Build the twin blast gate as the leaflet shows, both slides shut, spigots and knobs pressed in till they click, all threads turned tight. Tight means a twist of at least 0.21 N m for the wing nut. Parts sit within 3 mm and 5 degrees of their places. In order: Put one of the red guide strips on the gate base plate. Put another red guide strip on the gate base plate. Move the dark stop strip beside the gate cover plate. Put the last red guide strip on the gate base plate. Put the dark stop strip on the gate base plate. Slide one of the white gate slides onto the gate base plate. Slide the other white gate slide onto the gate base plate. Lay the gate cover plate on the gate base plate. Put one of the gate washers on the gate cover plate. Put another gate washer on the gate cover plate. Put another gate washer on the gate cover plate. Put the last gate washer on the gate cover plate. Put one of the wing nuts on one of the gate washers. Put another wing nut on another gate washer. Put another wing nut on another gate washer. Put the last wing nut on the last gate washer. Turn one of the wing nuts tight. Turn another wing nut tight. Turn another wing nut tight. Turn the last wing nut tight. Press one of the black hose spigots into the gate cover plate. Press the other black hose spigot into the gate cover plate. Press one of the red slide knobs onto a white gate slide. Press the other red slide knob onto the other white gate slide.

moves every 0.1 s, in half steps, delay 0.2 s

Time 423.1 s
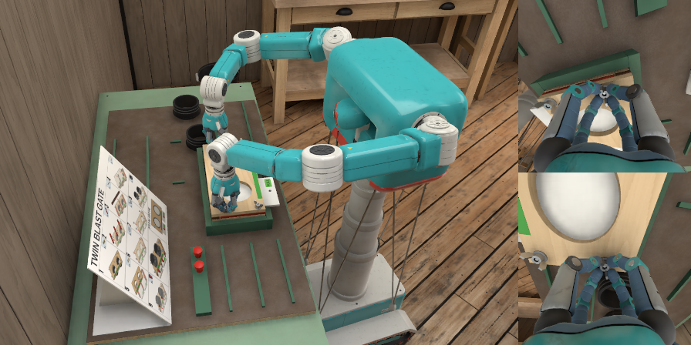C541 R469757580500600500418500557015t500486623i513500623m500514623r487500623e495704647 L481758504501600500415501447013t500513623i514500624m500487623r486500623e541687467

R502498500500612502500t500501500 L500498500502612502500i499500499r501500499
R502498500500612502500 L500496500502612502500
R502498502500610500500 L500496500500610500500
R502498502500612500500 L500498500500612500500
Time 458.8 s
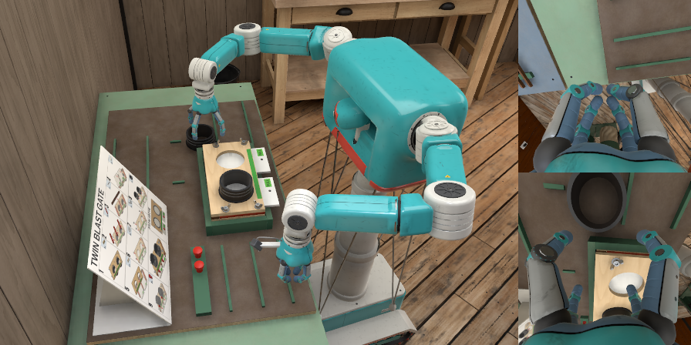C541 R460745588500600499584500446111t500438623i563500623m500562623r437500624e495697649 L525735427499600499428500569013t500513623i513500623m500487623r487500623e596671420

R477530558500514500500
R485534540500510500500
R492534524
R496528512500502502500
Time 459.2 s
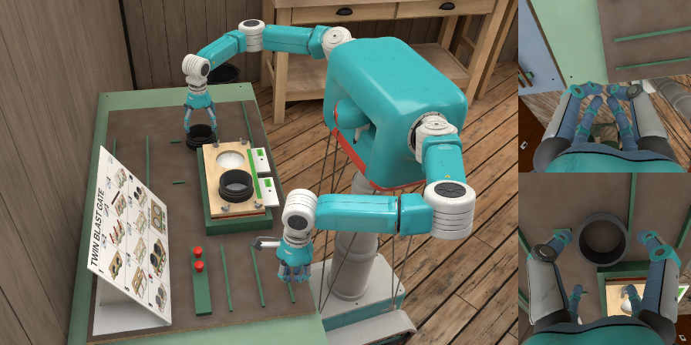C541 R454752602500600499577499436111t500438623i563500623m500562623r437500624e499699658 L525735427499600499428500569013t500513623i513500623m500487623r487500623e596671420

R500518502
hold
R502500500
hold
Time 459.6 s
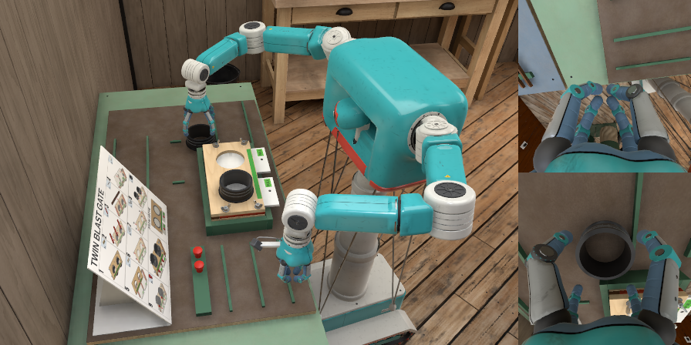C541 R453757604500600499576500435111t500438623i563500623m500562623r437500624e500701659 L525735427499600499428500569013t500513623i513500623m500487623r487500623e596671420

hold
R502506500
R504516500500502498500
R504522500
R502522500
R502522500
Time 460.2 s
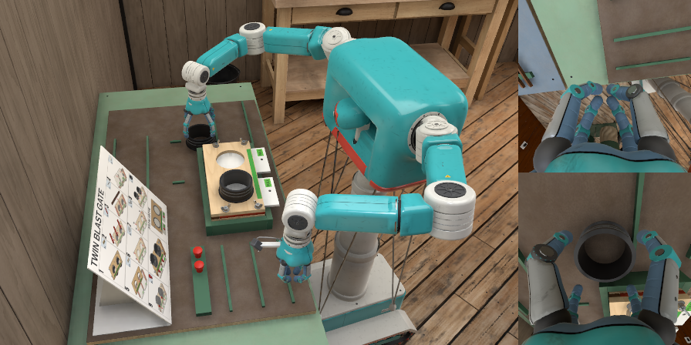C541 R453759604500600499576500434111t500438623i563500623m500562623r437500624e500702659 L525735427499600499428500569013t500513623i513500623m500487623r487500623e596671420

R502518500
R502512500
R500508500
R500504500
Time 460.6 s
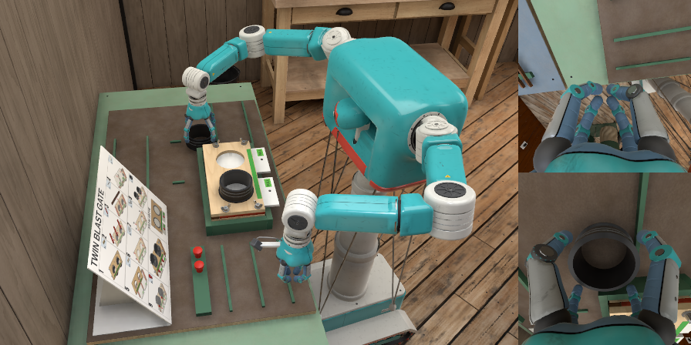C541 R453764604500600499575499434111t500438623i563500623m500562623r437500624e500705658 L525735427499600499428500569013t500513623i513500623m500487623r487500623e596671420

hold
hold
hold
Rt500505500i496500500m500495500r504500500
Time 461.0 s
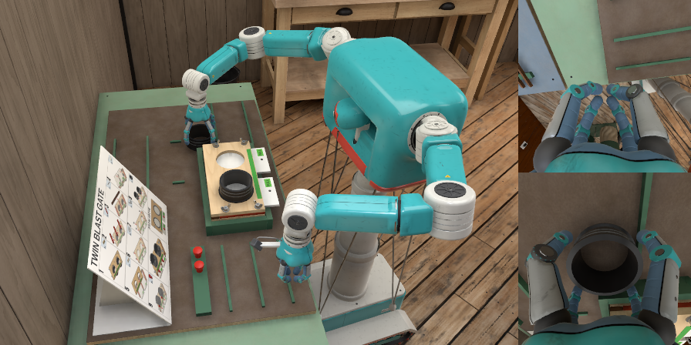C541 R453766604500600499575499434111t500438623i563500623m500562623r437500624e500706658 L525735427499600499428500569013t500513623i513500623m500487623r487500623e596671420

hold
Ri496500500
Rt500502500i496500500m500495500r504500500
Ri496500500m500495500r504500500
Rt500502500i496500500m500495500r504500500
Rt500503500i496500500m500495500r504500500
Rt500503500i495500500m500501500r504500500
Rt500498500i501500500m500501500r504500500
Rt500507500i488500500m500487500r511500500
Rt500526498i462500494m500461493r537500494
Rt500542491i442500480m500443479r556500480
Rt500546487i438500473m500439472r561500473
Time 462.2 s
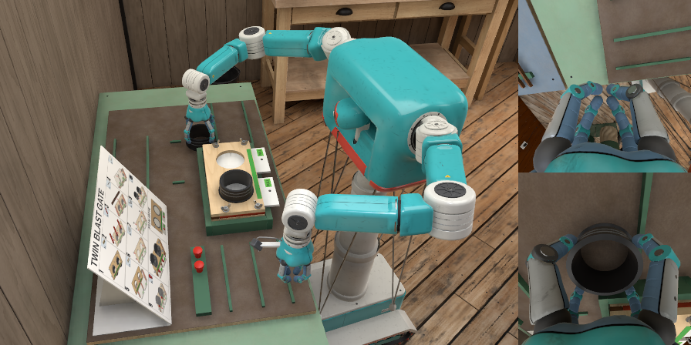C541 R453766604500600499575499434095t500445623i555500623m500553623r447500623e500706658 L525735427499600499428500569013t500513623i513500623m500487623r487500623e596671420

hold
Rm500440473
Rt500544487
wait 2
R502480500
R504462500
R508440498500498502500
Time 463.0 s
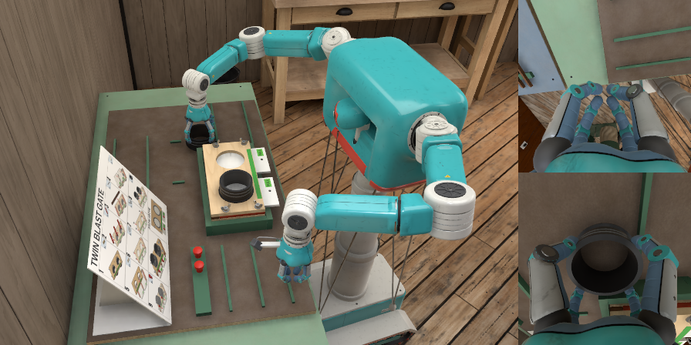C541 R453766604500600499575499434091t500447623i553500623m500552623r448500623e500706658 L525735427499600499428500569013t500513623i513500623m500487623r487500623e596671420

R518426496500496500500
R536416487500490500500
R554418475500484500500
R571430461500478500500
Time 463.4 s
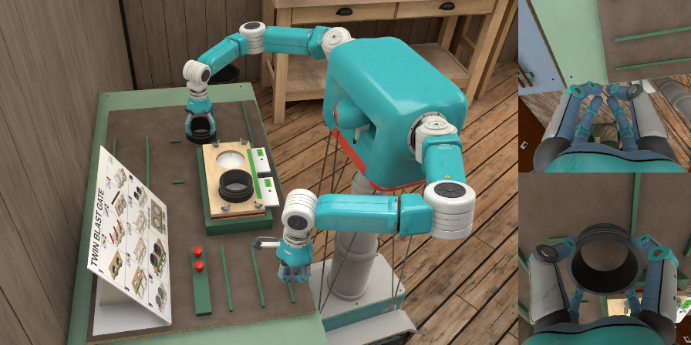C541 R455755603500600499576500435091t500447623i553500623m500552623r448500623e500701660 L525735427499600499428500569013t500513623i513500623m500487623r487500623e596671420

R581446449500474500500
R577462435500472500500
R567476421500470498500
R551488409500470498500
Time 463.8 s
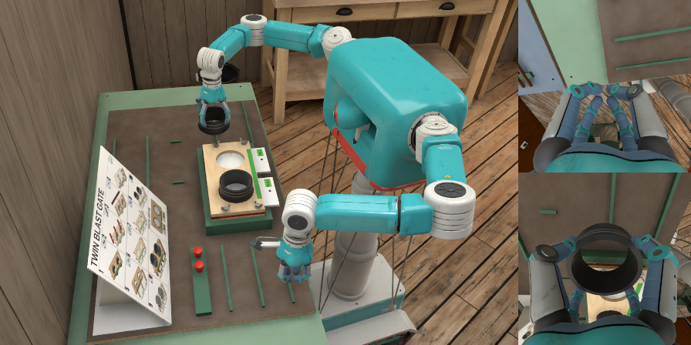C541 R469741595499600499585500448091t500447623i553500623m500552623r448500623e500695660 L525735427499600499428500569013t500513623i513500623m500487623r487500623e596671420

R535498407500472500500
R521506414500474500500
R513512426500478500500
R507518442500484500500
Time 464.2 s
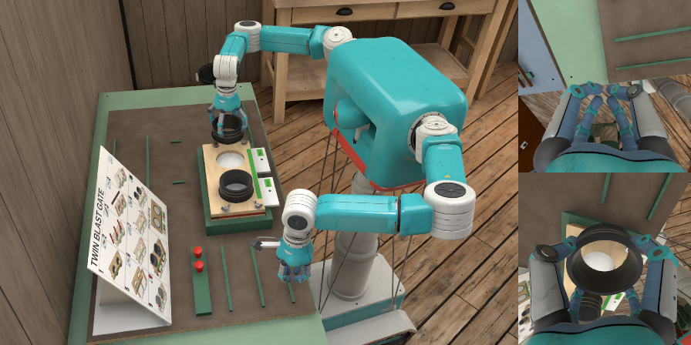C541 R480739577500600500595500467091t500447623i553500623m500552623r448500623e494696647 L525735427499600499428500569013t500513623i513500623m500487623r487500623e596671420

R505522458500490500500
R502520478
R502516492498498500500
R502508500
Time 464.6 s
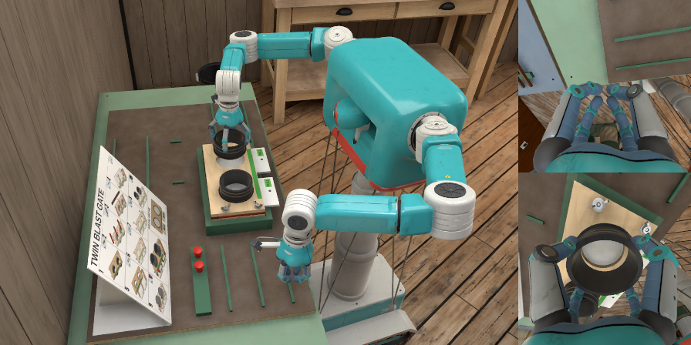C541 R482743564500600500598500480091t500447623i553500623m500552623r448500623e492698634 L525735427499600499428500569013t500513623i513500623m500487623r487500623e596671420

hold
hold
R502496500
hold
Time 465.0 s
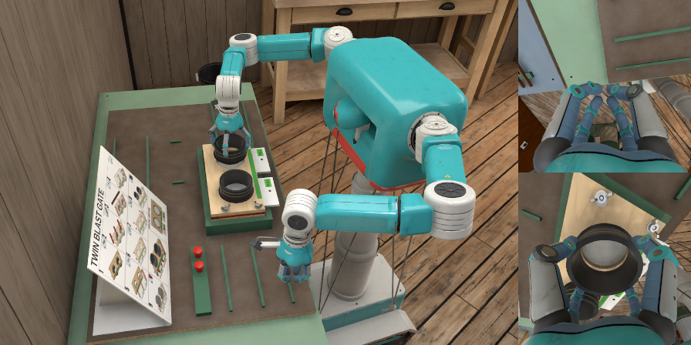C541 R482746563500600500598499481091t500447623i553500623m500552623r448500623e492700634 L525735427499600499428500569013t500513623i513500623m500487623r487500623e596671420

R502500500
R502502500
R502504500502500502500
R502504500
R502504500
R502506500
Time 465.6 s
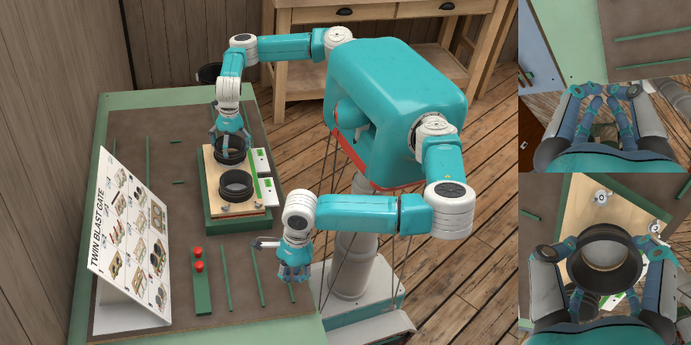C541 R482747563500600500598500480091t500447623i553500623m500552623r448500623e492700633 L525735427499600499428500569013t500513623i513500623m500487623r487500623e596671420

R502508500
R502508500
R502506500
R502506500
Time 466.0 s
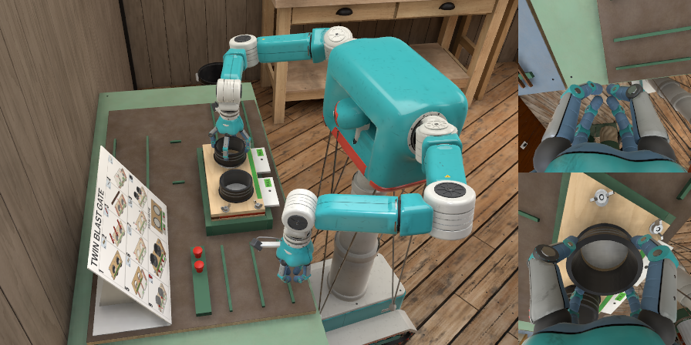C541 R482749563500600501598500480091t500447623i553500623m500552623r448500623e492701633 L525735427499600499428500569013t500513623i513500623m500487623r487500623e596671420

R502508500
R502508502
R502508502
R502508500
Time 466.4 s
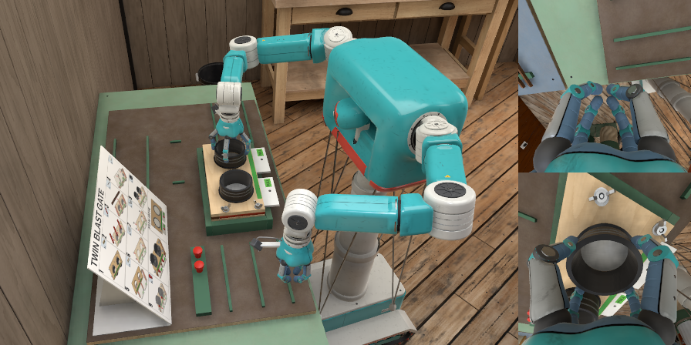C541 R482751563500600501598500480091t500447623i553500623m500552623r448500623e492702633 L525735427499600499428500569013t500513623i513500623m500487623r487500623e596671420

R502512500
R502516500
R502520500
R502522502
R502526502
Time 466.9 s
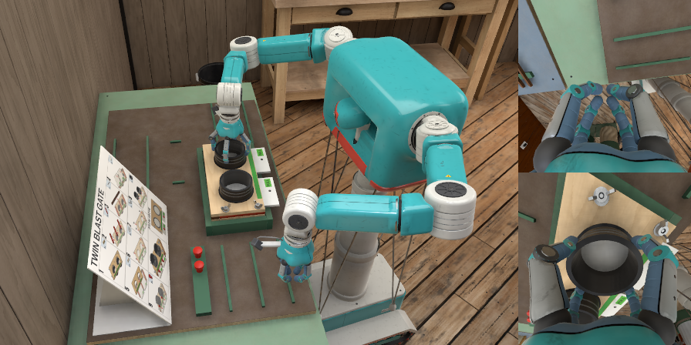C541 R482751563499600500598501480091t500447623i553500623m500552623r448500623e493703633 L525735427499600499428500569013t500513623i513500623m500487623r487500623e596671420

R502528500
R500498500500500500500
hold
hold
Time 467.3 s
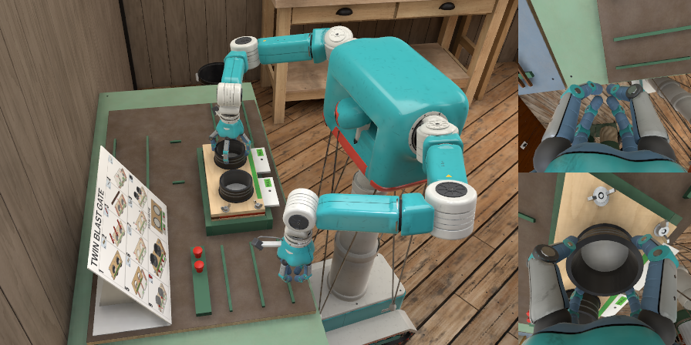C541 R482752563499600500598501480091t500447623i553500623m500552623r448500623e493703633 L525735427499600499428500569013t500513623i513500623m500487623r487500623e596671420

hold
hold
hold
R502494500
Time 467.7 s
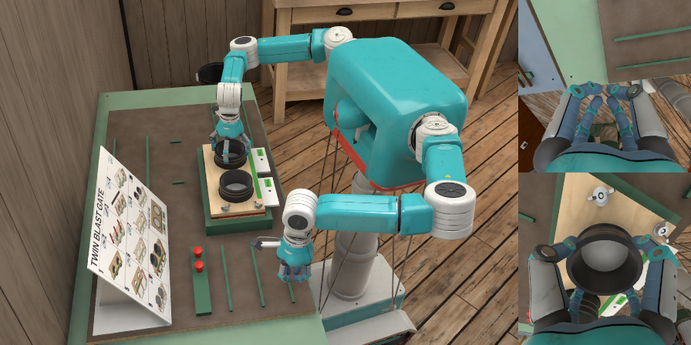C541 R482752563500600500598500480091t500447623i553500623m500552623r448500623e493703634 L525735427499600499428500569013t500513623i513500623m500487623r487500623e596671420

R502490500
hold
hold
R504496500500500500500
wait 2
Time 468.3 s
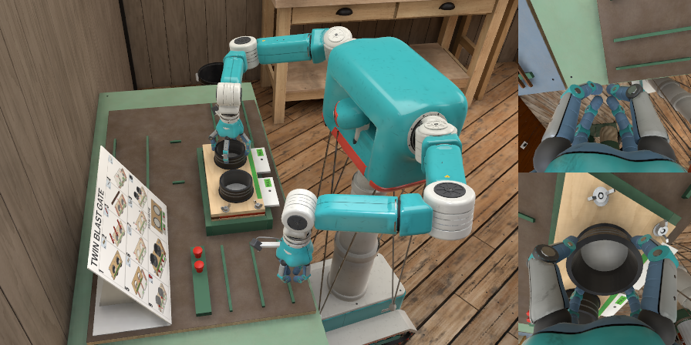C541 R482752563500600500598500480091t500447623i553500623m500552623r448500623e493703634 L525735427499600499428500569013t500513623i513500623m500487623r487500623e596671420

hold
R502496500
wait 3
Rt500543488i441500476m500442475r558500476
R502494500t500522498i468500495m500468495r532500495
R502490500t500499500i500500501m500500501r500500501
Rt500498500i501500500m500501500r499500500
R502490500t500498500i502500500m500502500r498500500
Rt500497500i503500500m500503500r497500500
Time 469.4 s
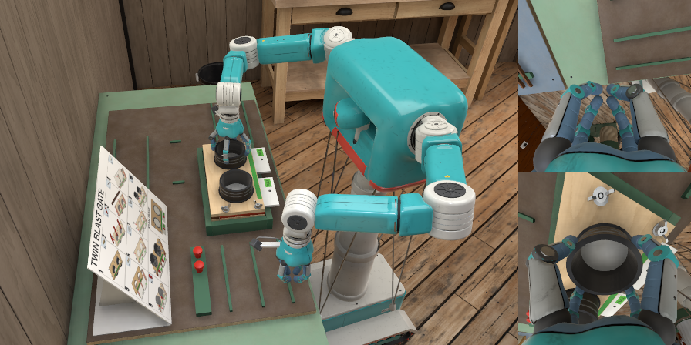C541 R482751563501600500598499480095t500445623i555500624m500553624r447500624e492703634 L525735427499600499428500569013t500513623i513500623m500487623r487500623e596671420

Rt500492500i508500500m500508500r492500500
Ri509500500m500508500r492500500
Rt500496500i504500499r495500499
hold
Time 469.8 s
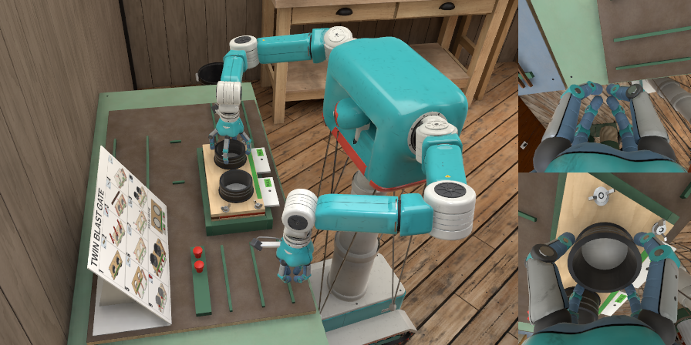C541 R482750563500600500598500480106t500439623i560500624m500559624r441500624e492702633 L525735427499600499428500569013t500513623i513500623m500487623r487500623e596671420

hold
Rt500501500
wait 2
R502476502
R502454504
R502434516
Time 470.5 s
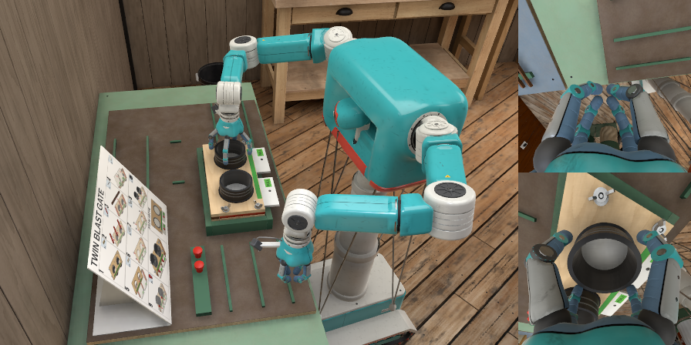C541 R482750563500600500598500480111t500438623i562500623m500562623r438500623e492702633 L525735427499600499428500569013t500513623i513500623m500487623r487500623e596671420

R505428536
R509436562
R513454582
R515474584
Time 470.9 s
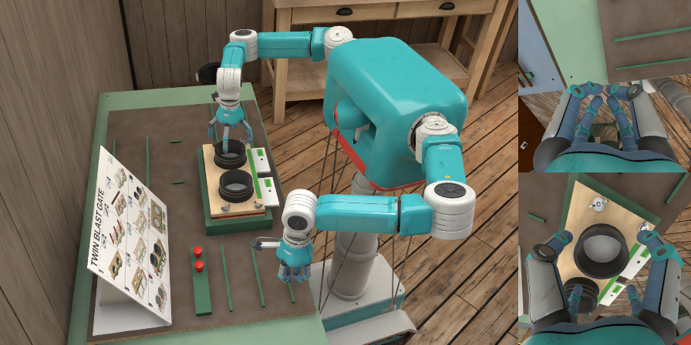C541 R482739566500600500598500480111t500438623i562500623m500562623r438500623e492696637 L525735427499600499428500569013t500513623i513500623m500487623r487500623e596671420

R513486578
R511496564
R507498552
R505500534
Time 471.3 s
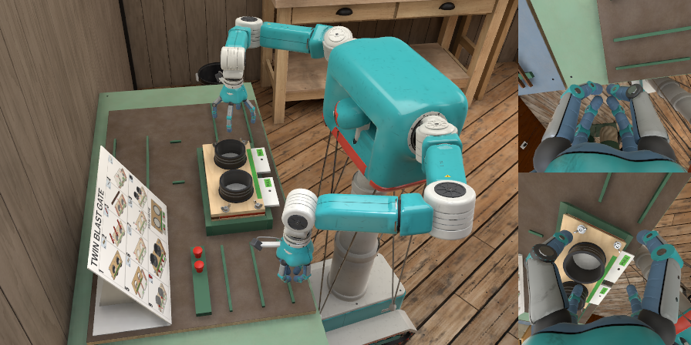C541 R485732583500600500598500480111t500438623i562500623m500562623r438500623e496692653 L525735427499600499428500569013t500513623i513500623m500487623r487500623e596671420

R506502522
R504502512500498500500
hold
R500496500500500500500
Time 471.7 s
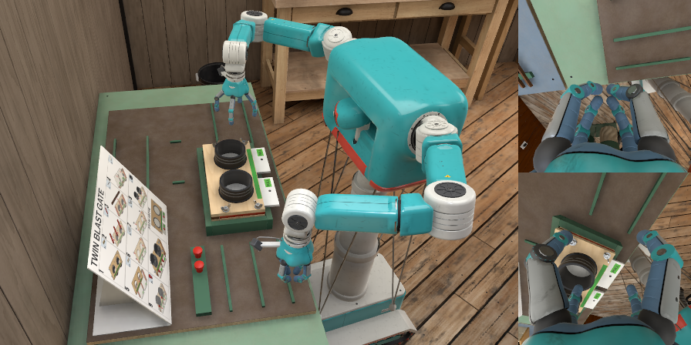C541 R486733591500600500598500480111t500438623i562500623m500562623r438500623e500691661 L525735427499600499428500569013t500513623i513500623m500487623r487500623e596671420

hold
R502498500 B500500499
B499500493
B497500480
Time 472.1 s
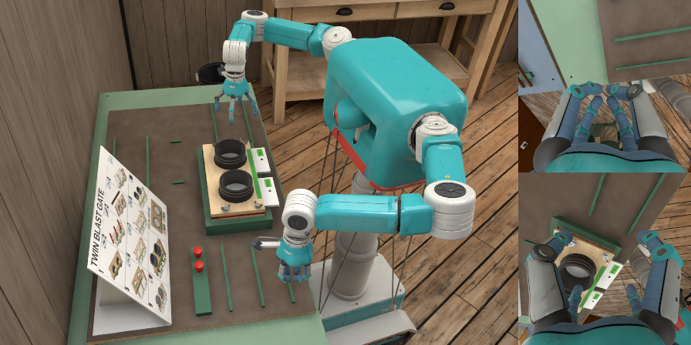C541 R486733592500600500598500481111t500438623i562500623m500562623r438500623e500691661 L525735427499600499428500569013t500513623i513500623m500487623r487500623e596671420

L502498502 B494500465
R504496504 L502496504 B492499452
B491498441
R500498502 L498498502 B490496432
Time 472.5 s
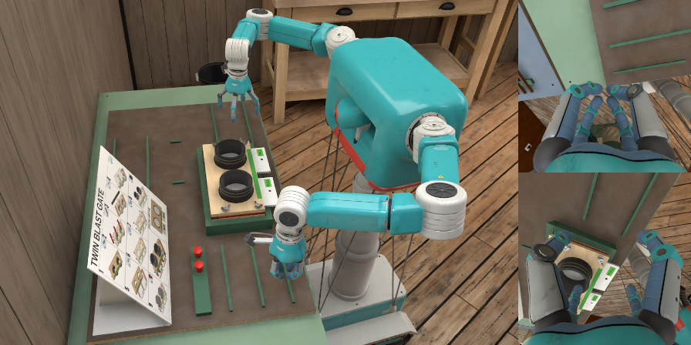C541 R489733597500600500597500476111t500438623i562500623m500562623r438500623e507691666 L519736431499600499431500573013t500513623i513500623m500487623r487500623e591671420

B489495424
R502498502 B488493419
B488491417
L500498500 B489489417
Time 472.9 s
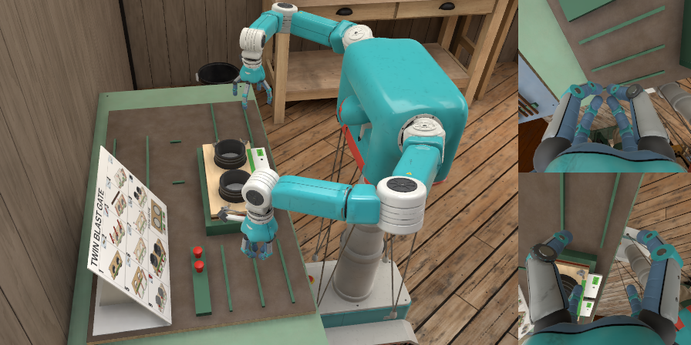C541 R501733616500600500592500460111t500438623i562500623m500562623r438500623e530691680 L502736447499600500445500583013t500513623i513500623m500487623r487500623e570671423

L498498502 B490487420
B492485430
L502498498 B494482441
B496481456
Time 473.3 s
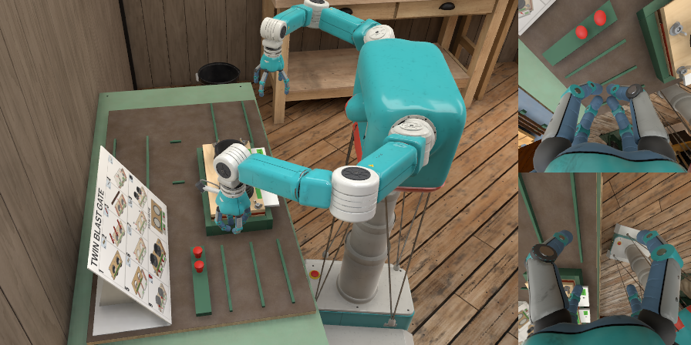C541 R518733633500600500582500443111t500438623i562500623m500562623r438500623e559691691 L487735467499600500462500592013t500513623i513500623m500487623r487500623e549671431

B499479471
R500496498 L502498496
hold
L502498498
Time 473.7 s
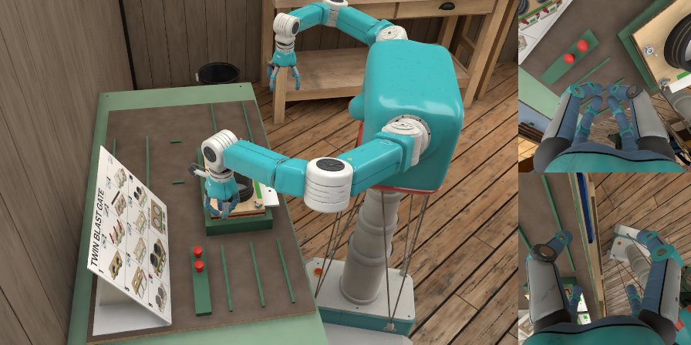C541 R528733641500600500576500435111t500438623i562500623m500562623r438500623e575691695 L480736479499600500471500596013t500513623i513500623m500487623r487500623e538671437

hold
R504496498
hold
L500498500
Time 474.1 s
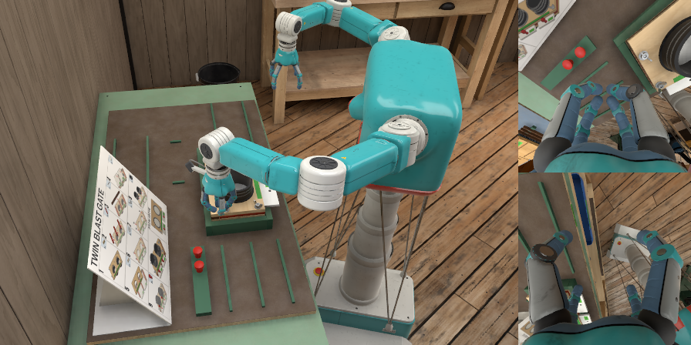C541 R529733642500600500575500434111t500438623i562500623m500562623r438500623e577691695 L479736481499600500473500596013t500513623i513500623m500487623r487500623e536671438

hold
hold
L486496490500488500500t500506500i506500500m500494500r494500500 B500500500
L466498479500474500500t500512500i512500500m500488500r488500500
